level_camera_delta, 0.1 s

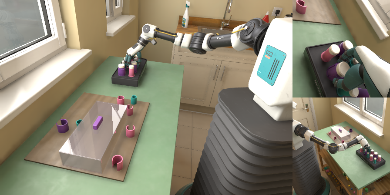R -54 523 1151, -1 100 1, -89 0 -46, 40, tips 15 18 125, 24 73 125, 6 73 125, -10 43 56, -22 41 51. Base. Camera 616, 3 55 83, 100 -5 0

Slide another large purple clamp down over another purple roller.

R501499500500498500500t501499500i500502500m500501500r500499500l501499501 B500500500
